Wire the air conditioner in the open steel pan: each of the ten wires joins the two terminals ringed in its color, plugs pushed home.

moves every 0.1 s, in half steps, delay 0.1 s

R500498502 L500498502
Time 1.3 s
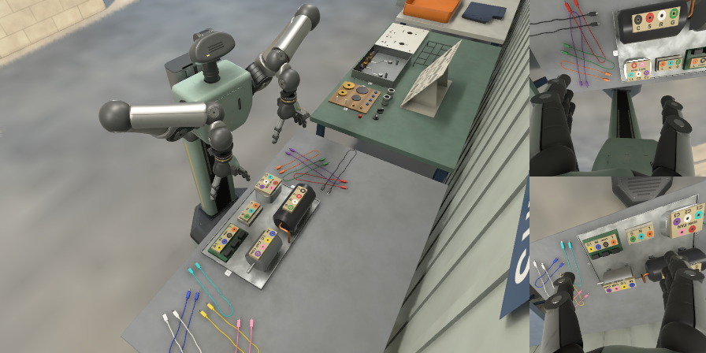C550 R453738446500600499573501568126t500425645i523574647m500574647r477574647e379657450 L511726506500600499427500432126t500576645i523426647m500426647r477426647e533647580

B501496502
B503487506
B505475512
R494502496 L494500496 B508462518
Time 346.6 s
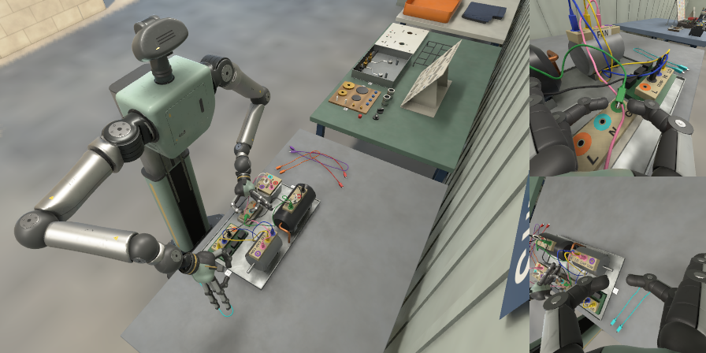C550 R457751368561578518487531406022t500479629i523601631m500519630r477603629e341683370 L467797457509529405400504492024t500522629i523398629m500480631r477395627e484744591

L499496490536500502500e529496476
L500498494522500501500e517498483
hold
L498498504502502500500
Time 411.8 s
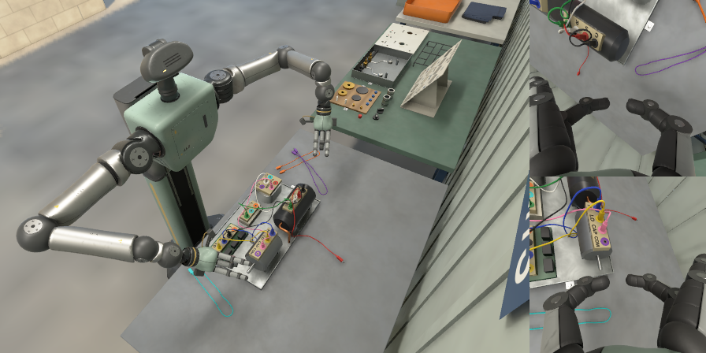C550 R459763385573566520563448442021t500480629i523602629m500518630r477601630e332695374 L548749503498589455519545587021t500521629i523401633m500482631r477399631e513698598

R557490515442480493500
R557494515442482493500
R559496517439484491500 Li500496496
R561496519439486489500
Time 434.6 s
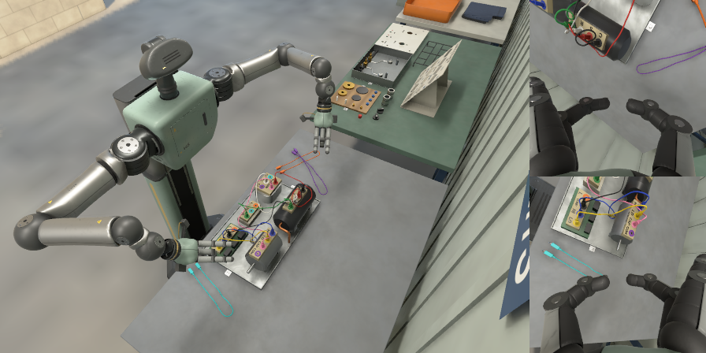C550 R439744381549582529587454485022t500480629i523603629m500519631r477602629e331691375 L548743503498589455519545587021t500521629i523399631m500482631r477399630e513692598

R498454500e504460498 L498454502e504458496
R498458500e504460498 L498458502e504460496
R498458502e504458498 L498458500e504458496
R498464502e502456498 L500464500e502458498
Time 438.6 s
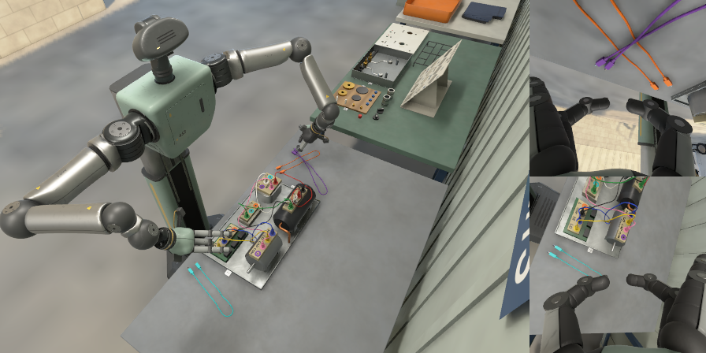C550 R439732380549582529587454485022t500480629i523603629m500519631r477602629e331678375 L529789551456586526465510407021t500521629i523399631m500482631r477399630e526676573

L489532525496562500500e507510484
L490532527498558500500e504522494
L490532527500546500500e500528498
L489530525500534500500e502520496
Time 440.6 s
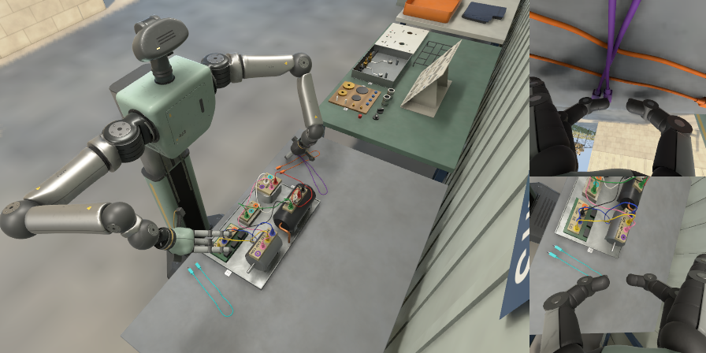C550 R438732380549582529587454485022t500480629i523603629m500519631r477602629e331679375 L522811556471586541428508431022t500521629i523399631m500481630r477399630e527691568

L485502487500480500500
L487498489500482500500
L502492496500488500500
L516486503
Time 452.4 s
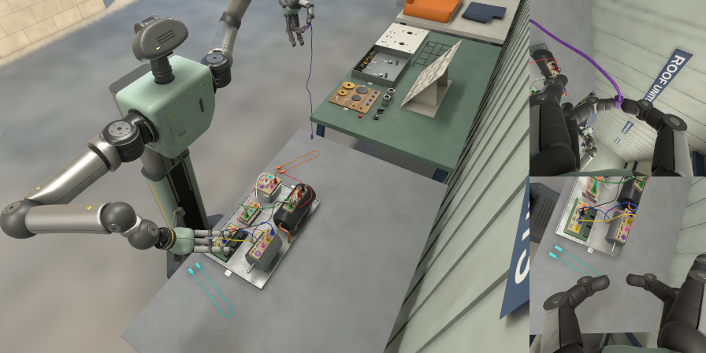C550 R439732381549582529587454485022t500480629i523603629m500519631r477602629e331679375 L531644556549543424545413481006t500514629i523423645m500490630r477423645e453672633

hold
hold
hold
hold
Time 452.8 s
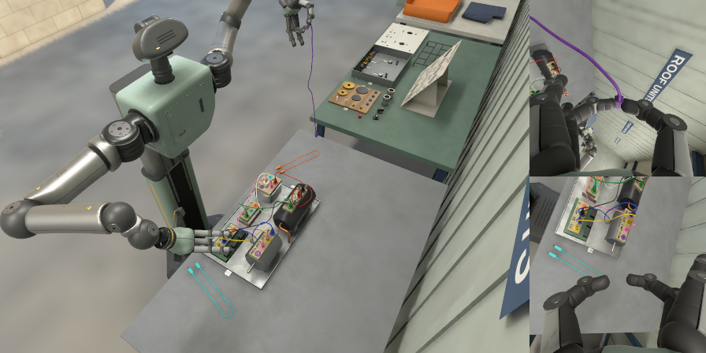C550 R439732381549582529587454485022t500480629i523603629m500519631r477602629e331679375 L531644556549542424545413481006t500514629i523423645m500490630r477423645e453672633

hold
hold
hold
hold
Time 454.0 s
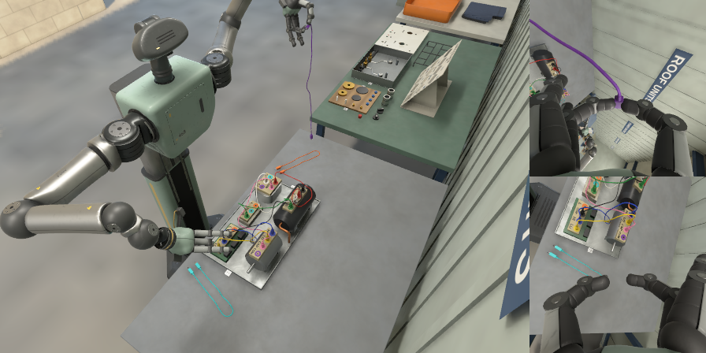C550 R439732381549582529587454485022t500480629i523603629m500519631r477602629e331679375 L531645556549542424545413481006t500514629i523423645m500490630r477423645e453672633

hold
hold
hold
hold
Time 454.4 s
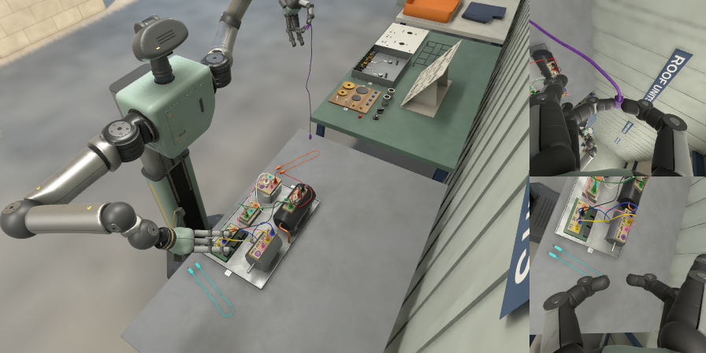C550 R439732381549582529587454485022t500480629i523603629m500519631r477602629e331679375 L531645556549542424545413481006t500514629i523423645m500490630r477423645e453672633

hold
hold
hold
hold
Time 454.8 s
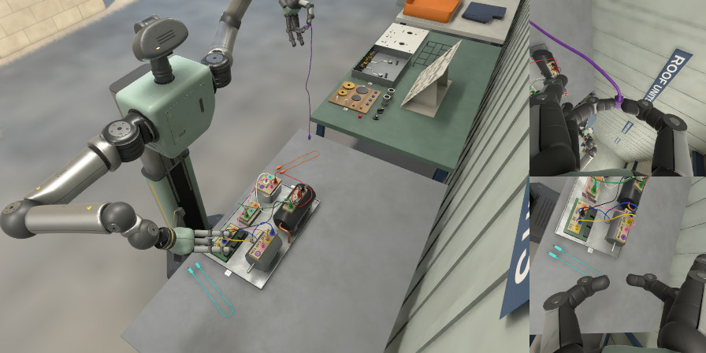C550 R439732381549582529587454485022t500480629i523603629m500519631r477602629e331679375 L531645556549542424545413481006t500514629i523423645m500490630r477423645e453672633

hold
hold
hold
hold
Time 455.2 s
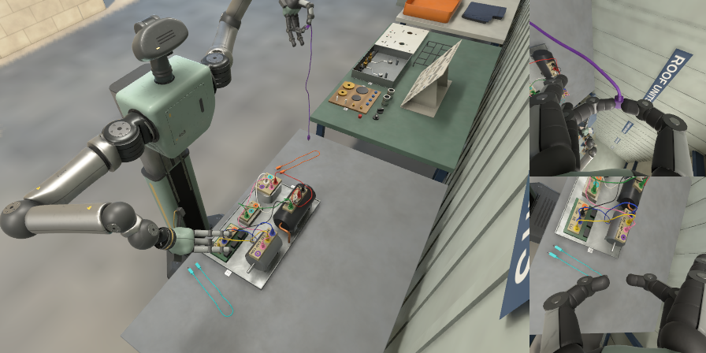C550 R439732381549582529587454485022t500480629i523603629m500519631r477602629e331679375 L531645556549542424545413481006t500514629i523423645m500490630r477423645e453672633

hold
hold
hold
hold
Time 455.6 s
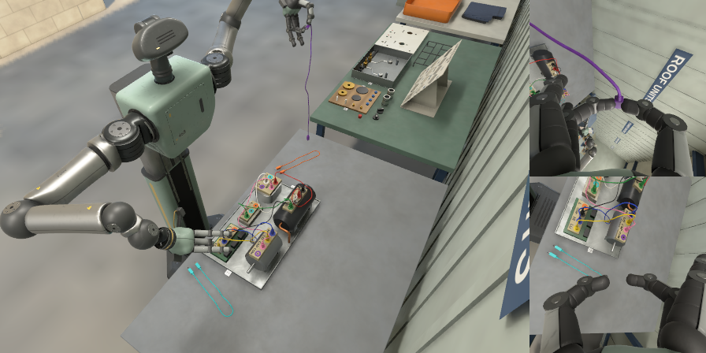C550 R439732381549582529587454485022t500480629i523603629m500519631r477602629e331679375 L531645556549542424545413481006t500514629i523423645m500490630r477423645e453672633

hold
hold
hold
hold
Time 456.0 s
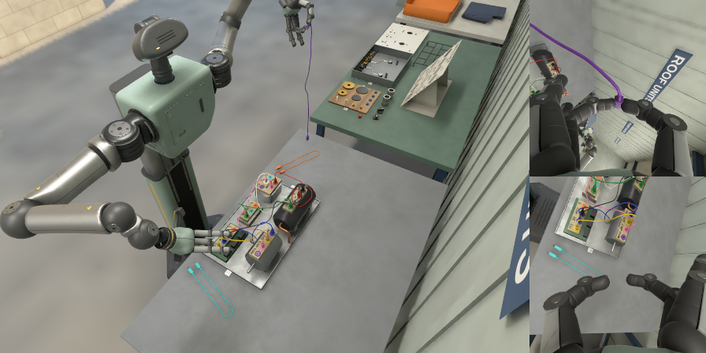C550 R439732381549582529587454485022t500480629i523603629m500519631r477602629e331679375 L531645556549542424545413481006t500514629i523423645m500490630r477423645e453672633

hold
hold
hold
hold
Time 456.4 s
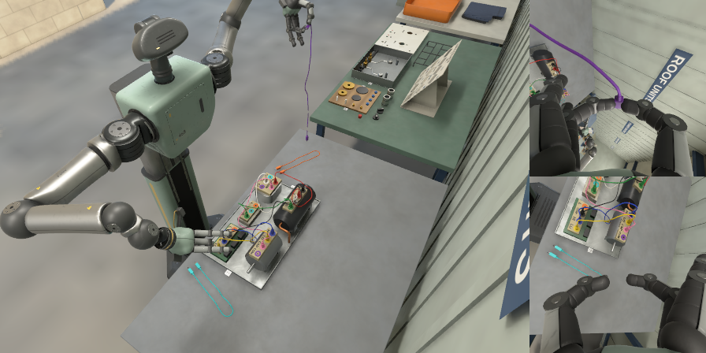C550 R439732381549582529587454485022t500480629i523603629m500519631r477602629e331679375 L531645556549542424545413481006t500514629i523423645m500490630r477423645e453672633

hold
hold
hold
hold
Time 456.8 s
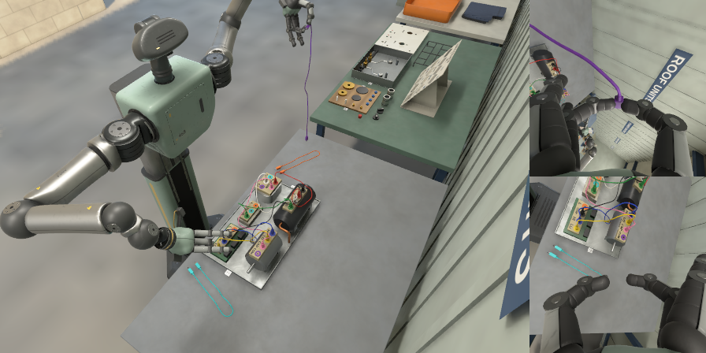C550 R439732381549582529587454485022t500480629i523603629m500519631r477602629e331679375 L531645556549542424545413481006t500514629i523423645m500490630r477423645e453672633

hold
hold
L516498495496498504500
L535498488493496510500
L549498483489494515500
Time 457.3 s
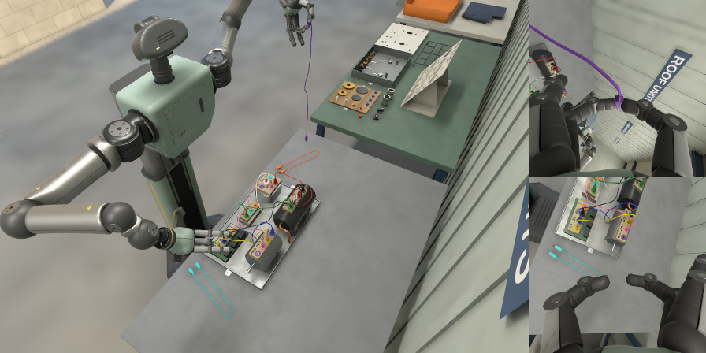C550 R438732381549582529587454485022t500480629i523603629m500519631r477602629e331679375 L534644555549542424547414483006t500514629i523423645m500490630r477423645e456671632

L557496481485492517500t500489492m500518488
L559496479485490517500t500492495i500501501m500513493r500501501
L559496479483488517500t500494496m500509495
L569496474481486521500r500501500
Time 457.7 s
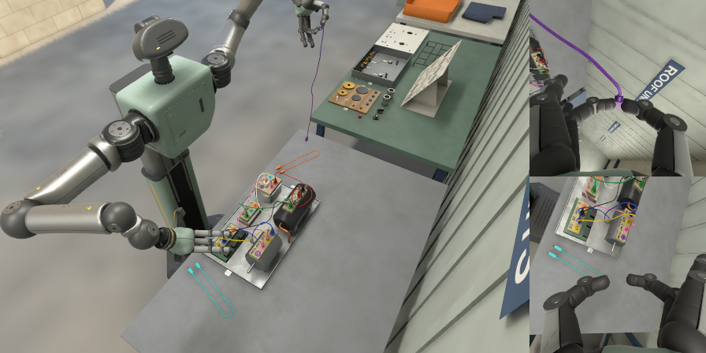C550 R439732381549582529587454485022t500480629i523603629m500519631r477602629e331679375 L545644552548540422557418493006t500514629i523423645m500490630r477423645e464670630

L582496469477482525500
L594494465474480528500m500511494r500499499
L598492464474480528500i500499499
L598494464474478528500t500492495m500513492
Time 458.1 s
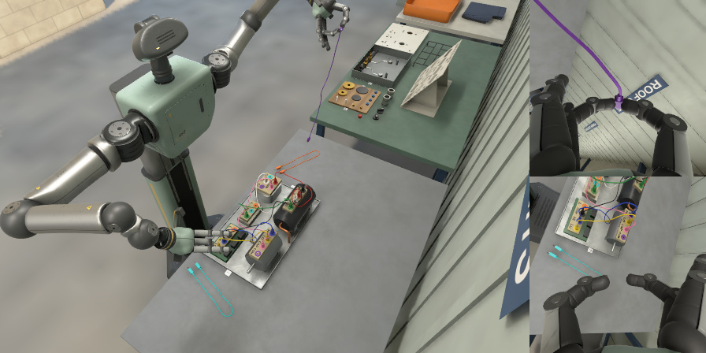C550 R439732381549582529587454485022t500480629i523603629m500519631r477602629e331679375 L562643545550536421571431513006t500514629i523423646m500490630r477424645e479670625

L588498469478478527500t500491495m500515491e616542419
L573504472481480525500t500490494m500517490e584526431
L557506473483482521500t500489493m500518488e544506459
L537512478483482521500t500487492m500520486e513500485
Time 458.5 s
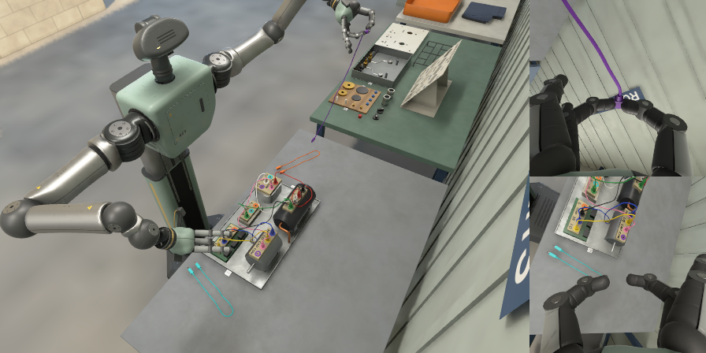C550 R439732381548583529587454485022t500480629i523603629m500519631r477602629e331678375 L583643538554533423580451535006t500514629i523423645m500490630r477423645e501676611

L521518479485484523500t500489493m500518488e504502496
L509524479487486523500t500492495i500501501m500513492r500501501e508502494
L501528478491490523500t500495497m500509495e509504489
L485534475494494526500
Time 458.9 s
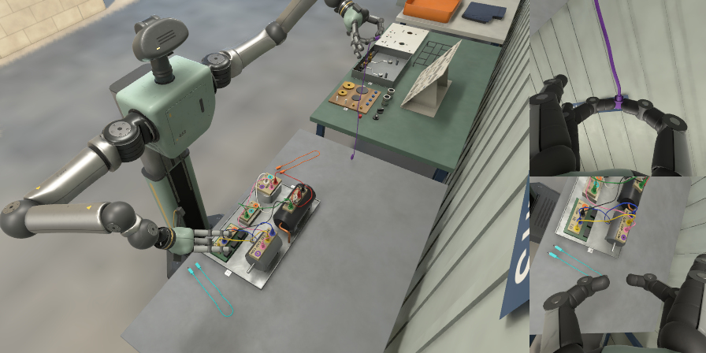C550 R438732381549582529587454485022t500480629i523603629m500519631r477602629e331678375 L590648533557535426582472550006t500514629i523423645m500490630r477423645e504676608

L465538476494498526500r500500499
L447550479492498531500r500499499
L433560478490498535500t500493496i500499499m500510494
L427566476492500539500
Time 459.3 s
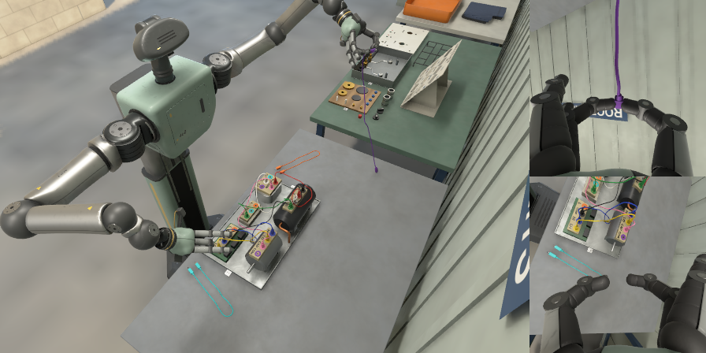C550 R439732380548582529587454485022t500480629i523603629m500519631r477602629e331678375 L582658527550542425584494553006t500514629i523423646m500490630r477423645e498676614

L427570476492502541500t500492495m500512492
L422574470493504545500t500491494m500514491
L420570471493504546500t500490493m500516489
L449542483496504530500t500488493m500518488
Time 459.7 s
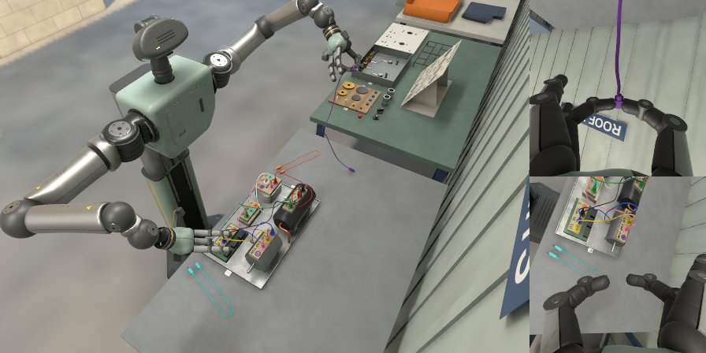C550 R438732381549582529587454485022t500480629i523603629m500519631r477602629e331678375 L568672522537550422583519552006t500514629i523422645m500490630r477423645e490673619

L480512497t500487492m500520486
Lt500489493m500518488
Lt500492495i500502501m500513492r500501501
Lt500494497m500509495
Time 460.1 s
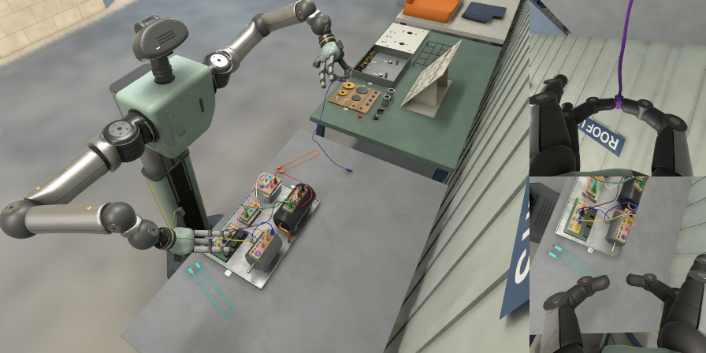C550 R439732381549582529587454485022t500480629i523603629m500519631r477602629e331679375 L561678519529553420581531550006t500514629i523422645m500490630r477423645e488672621

Li500501501
L492504498498500504500
L463532488497502524500i500499500r500499500
L433562476497504544500
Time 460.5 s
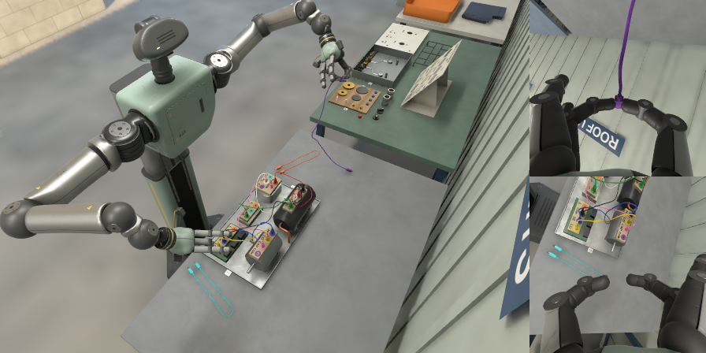C550 R439732381549582529587454485022t500480629i523603629m500519631r477602629e331678375 L561678519528553420580532550006t500514629i523423646m500490630r477424646e488672621

L418580471499504554500
L418584471501502558500t500494496m500510494
L420586473503502560500m500509495
L426584474505502560500m500510494r500500499
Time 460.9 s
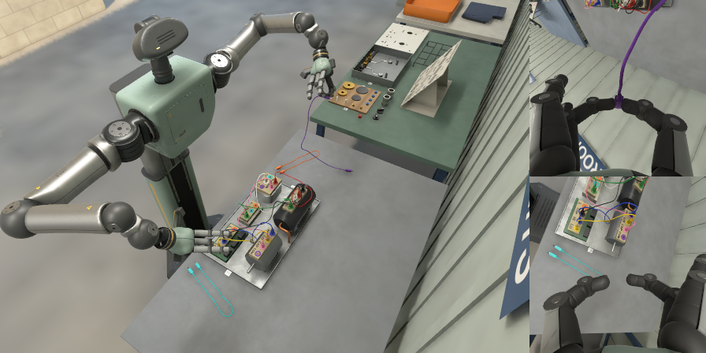C550 R438732381549582529587454485022t500480629i523603629m500519631r477602629e331679375 L543697512502559419560564548006t500514629i523423646m500490630r477422646e487672621

L426586474512500561500m500509495
L426582472515500559500
L426576474519500557500
L424580474523498557500
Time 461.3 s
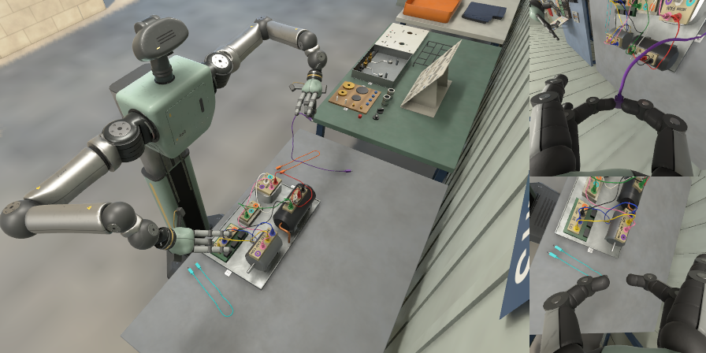C550 R439732381549582529587454485022t500480629i523603629m500519631r477602629e331679375 L528715506475560424528579554006t500514629i523423646m500490630r477423645e494676617

L424580474527496555500
L426578474531496552500
L424580472535496550500
L424584472537494546500
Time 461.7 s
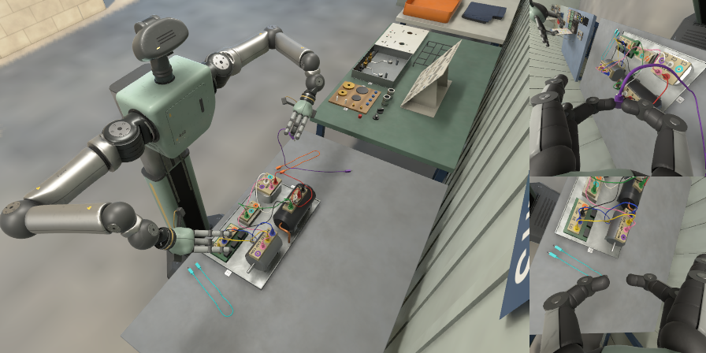C550 R439732381549582529587454485022t500480629i523603629m500519631r477602629e331678375 L513731500454560434497573568006t500514629i523423646m500490630r477422645e501683611

L422586472539492544500
L424588474538492540500e535556446
L435588478536492536500m500510494e529554446
L445586483534492530500t500492495m500512492
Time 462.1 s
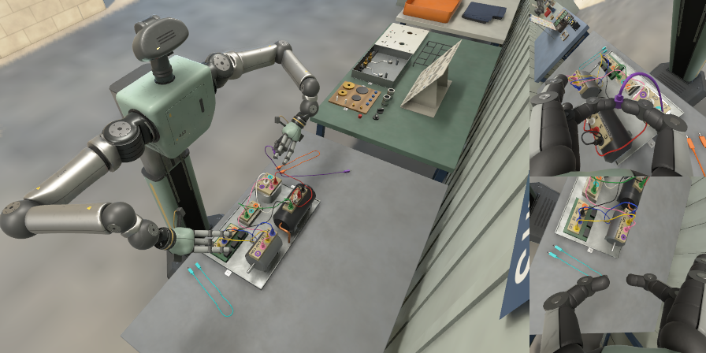C550 R439732380549582529587454485022t500480629i523603629m500519631r477602629e331678375 L495752493436557449470543585006t500514629i523423646m500490630r477422645e511698597

L451584485529494524500t500493496m500511494r500501501
L455576485525494521500t500492495m500512492r500500501
L459562486523494517500t500494496m500510494r500501501
L463550490521496513500
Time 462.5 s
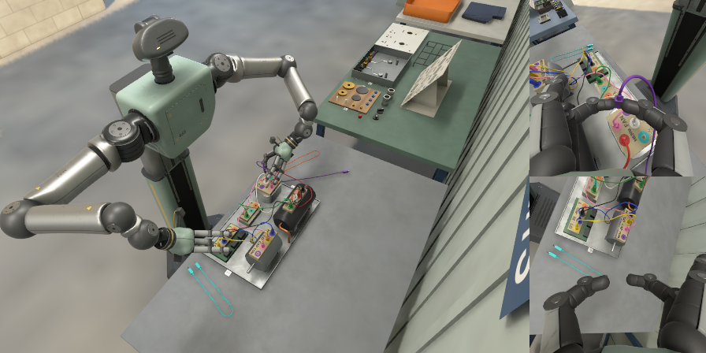C550 R439732380549582529587454485022t500480629i523603629m500519631r477602629e331678375 L485769490427554457460517590006t500514629i523423646m500490630r477422645e514709588

L474546494517496509500t500494497m500509495
L486544497512496505500
L492540500
L496530500502498502500r500499500
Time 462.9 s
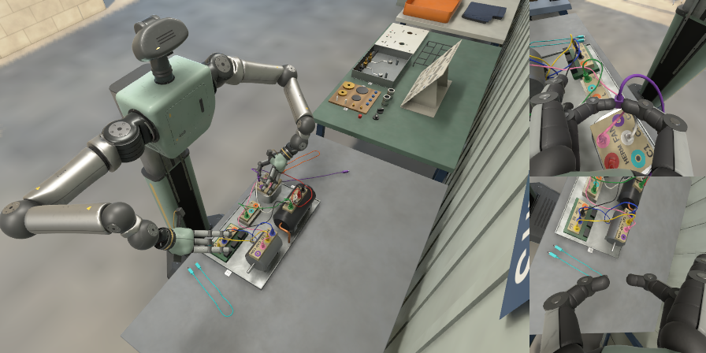C550 R438732380549582529587454485022t500480629i523603629m500519631r477602629e331678375 L481779488425553461457505590006t500514629i523423646m500490630r477423646e514714584

L500516502
Lm500510495
hold
hold
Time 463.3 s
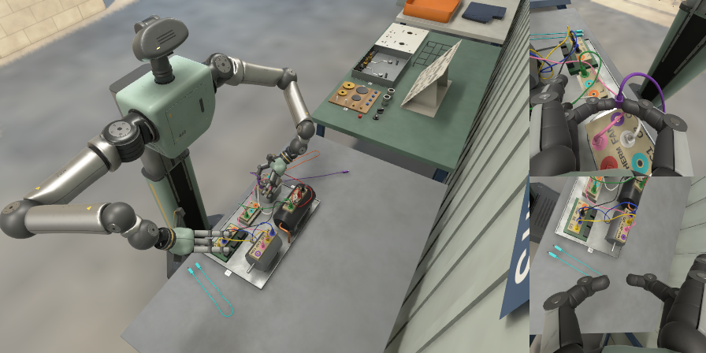C550 R438732380549582529587454485022t500480629i523603629m500519631r477602629e331678375 L480783488425553461456503590006t500514629i523423646m500490630r477422646e513716583

L504502504t500490495i500499499m500515491r500499499
L510504507502500498500t500489494m500517489
L513506509504500498500
L510506507t500489493m500518489r500501500
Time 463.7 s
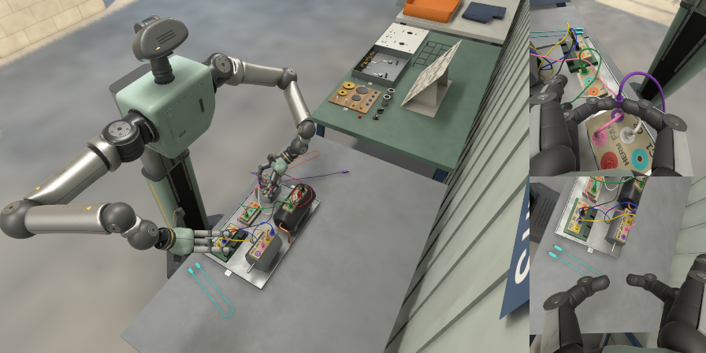C550 R438732380549582529587454485022t500480629i523603629m500519631r477602629e331678375 L482784489425554462456503590006t500514629i523422645m500490630r477422645e514716583

L506510506502502500500r500501500
L504516504
L502514502
L500512504
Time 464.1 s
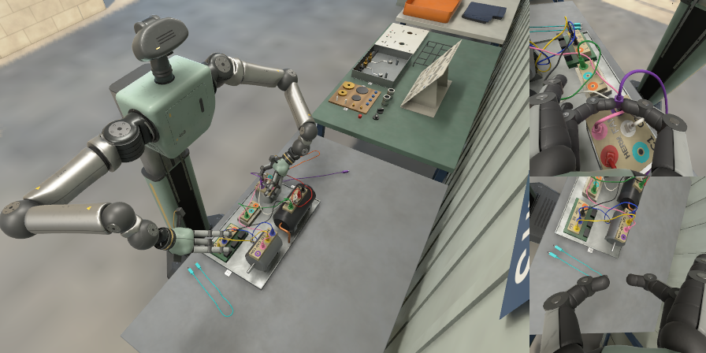C550 R438732380549582529587454485022t500480629i523603629m500519631r477602629e331678375 L484787489425554463457502590006t500514629i523422645m500490631r477423645e514717581

L498510504
L498510502
L498514502t500487492i500501500m500520487
L498518502t500485491m500523484
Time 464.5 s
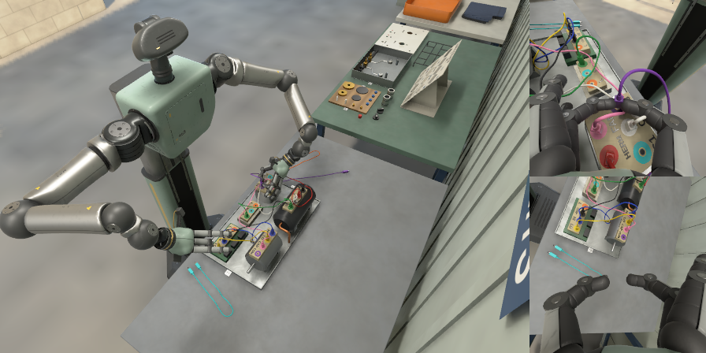C550 R438732380549582529587454485022t500480629i523603629m500519631r477602629e331678375 L484789489425554463457502590006t500514629i523422645m500490631r477423645e514718580

Lt500483489m500526481
Lt500481487m500528477
Lt500479485m500531474
Lt500478483m500533470
Lt500479484m500532473
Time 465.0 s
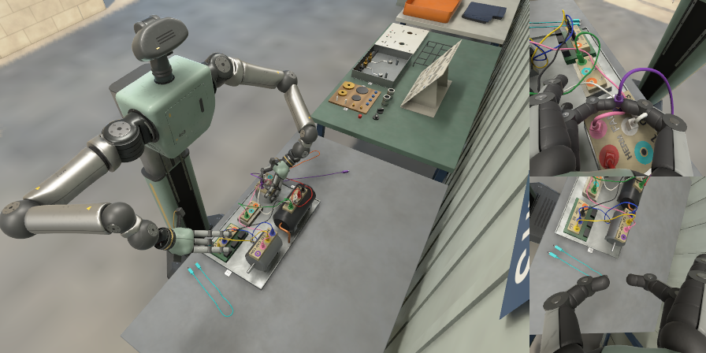C550 R438732380549582529587454485022t500480629i523603629m500519631r477602629e331678375 L484790489425555463457502590006t500513629i523423645m500490630r477423645e514718580

L498502502t500481486m500529476
L498496502t500482488m500527479
L500496498t500483489m500526481
L502496494t500485490i500500501m500524483
L502498494t500488493i500501501m500519488r500501501
Lt500486492i500501501m500521486
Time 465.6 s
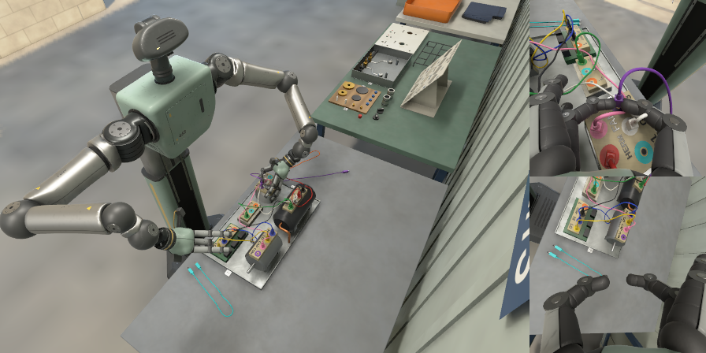C550 R438732381549582529587454485022t500480629i523603629m500519631r477602629e331678375 L484789489425555463457501590006t500514629i523422645m500490631r477423645e514718579

Lt500485490m500522484
Lm500523484
Lt500482488i500499499m500526480r500499499
L498498500t500477483m500532471
L496498502t500477482i500498499r500498499
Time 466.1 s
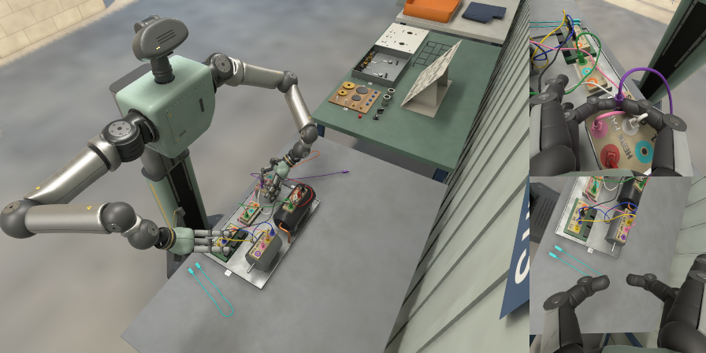C550 R438732381549582529587454485022t500480629i523603629m500519631r477602629e331678375 L484789489425555463457501590006t500514629i523423645m500490631r477423646e514718579

L496498504t500483487i500492497m500525479r500492496
Lt500494495i500486493m500509492r500483491
L496498502t500503499i500482489m500496499r500482489
Lt500505499i500483488m500494499r500484489
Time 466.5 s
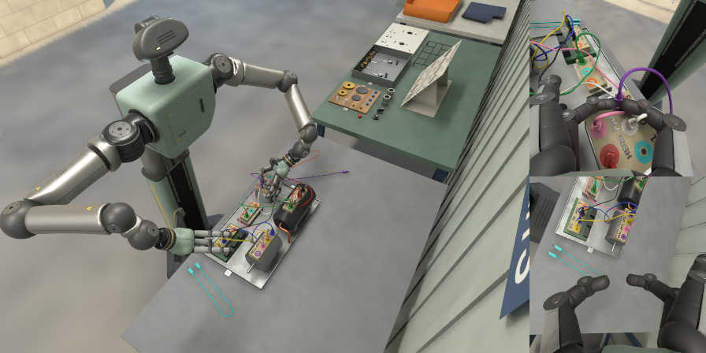C550 R438732380549582529587454485022t500480629i523603629m500519631r477602629e331678375 L484789489425555463457502590007t500514629i523410639m500489630r477408638e514718580

Lt500505500m500493500r500489492
Lt500504500i500493494r500493494
L500500502t500503500m500498500
L500498502m500501500
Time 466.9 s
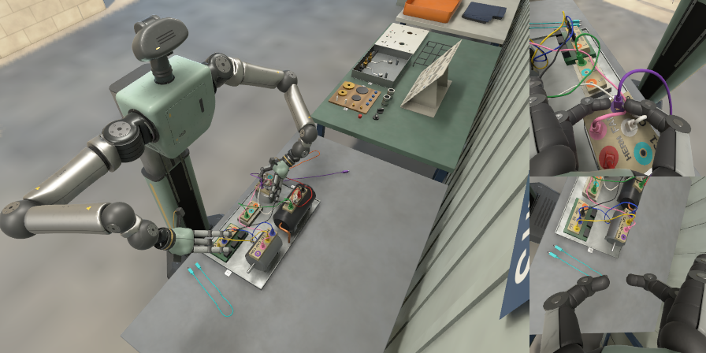C550 R438732380549582529587454485022t500480629i523603629m500519631r477602629e331678375 L484789489425554463457502590018t500518628i523398630m500483630r477400631e514718580

L496482500r500496497e504488504
L494468500t500501501
L494474500t500500501r500497497
Lt500499500
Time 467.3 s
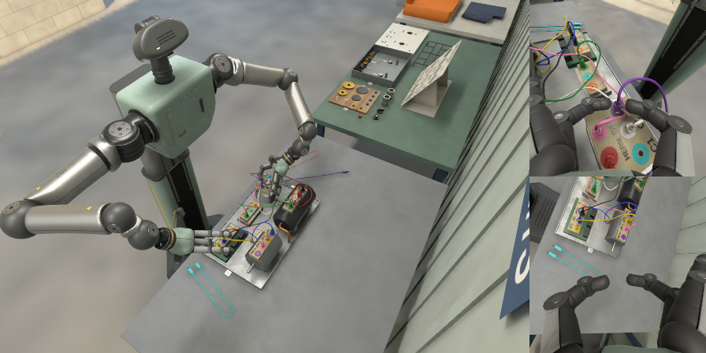C550 R438732380549582529587454485022t500480629i523603629m500519631r477602629e331678375 L483785489425555463457502590018t500519629i523398629m500484630r477397629e514716581

Lt500498500
hold
hold
hold
L498496500504500492500t500503500m500497500
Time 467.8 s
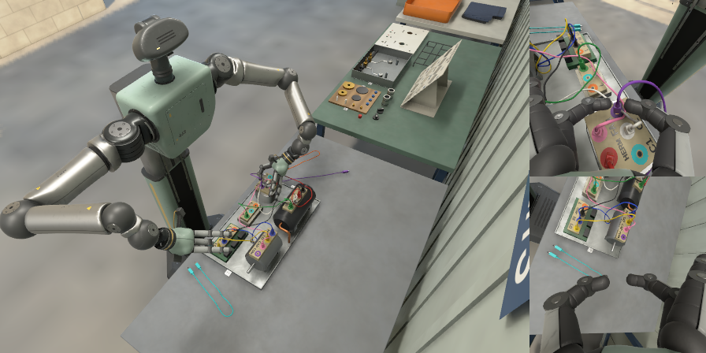C550 R438732380549582529587454485022t500480629i523603629m500519631r477602629e331678375 L483785489425555463457502590016t500518629i523398629m500484630r477397629e514716581

L496496500509502481500
L494498500516506471500
L492500498520508465500t500501500
L490502497522508459500
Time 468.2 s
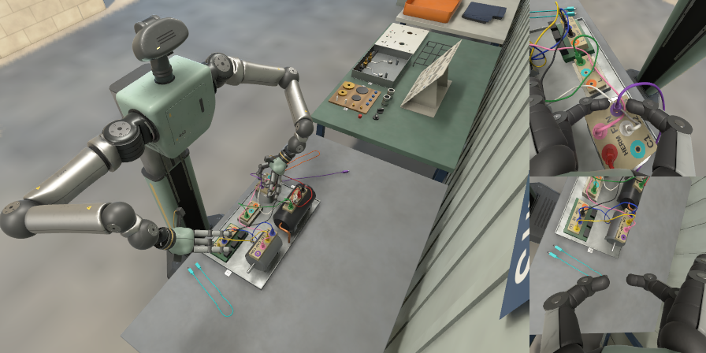C550 R438732381549582529587454485022t500480629i523603629m500519631r477602629e331678375 L482785489436572472460500592021t500520629i523398629m500482630r477397629e516714579

L490504499524508457500e525488448
L492506498520508463500e529480442
L496506500514506471500e525478446
L498502502509504483500
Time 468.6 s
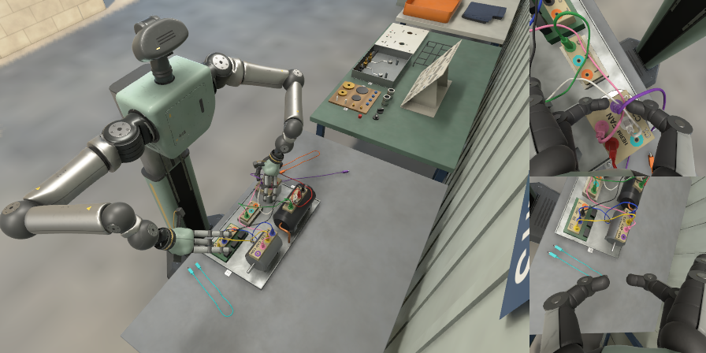C550 R438732380549582529587454485022t500480629i523603629m500519631r477602629e331679375 L481787488455588486464497593021t500520629i523398629m500481630r477397629e520711571

hold
hold
hold
L498516502e502496498
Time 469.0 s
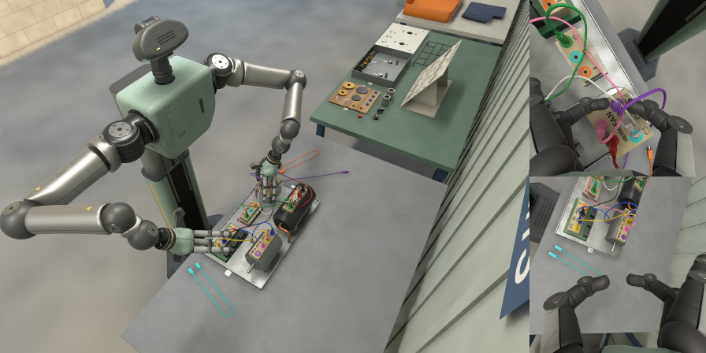C550 R438732380549582529587454485022t500480629i523603629m500519631r477602629e331679375 L481787489459591489465495593021t500520629i523398629m500481630r477397629e522710567

L496530502e504494492
L498530502
L498522502
L498512502
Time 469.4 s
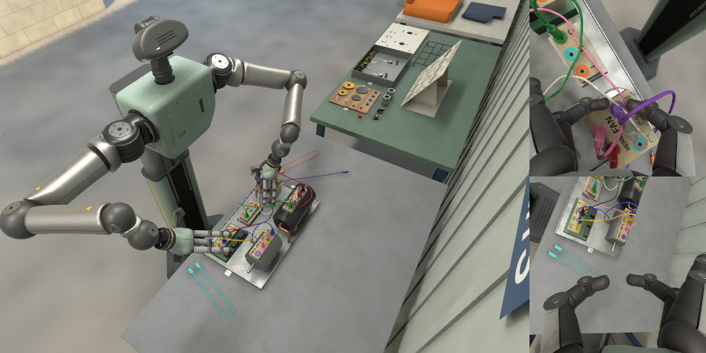C550 R438732380549582529587454485022t500480629i523603629m500519631r477602629e331679375 L480793488459591489465495593021t500520629i523398629m500481630r477397629e522710566

L498506504
L494502508m500500501
L489500515
L485500517
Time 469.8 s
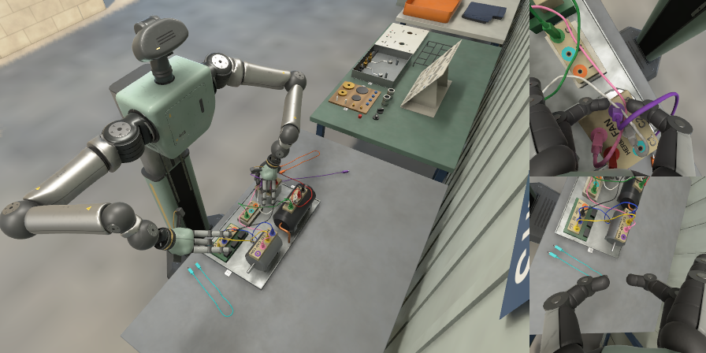C550 R438732380549582529587454485022t500480629i523603629m500519631r477602629e331679375 L480793489459591489465496593021t500520629i523398629m500481630r477397629e522710566

L483502519m500500501
L483502519m500500501
L485502519
L487502519
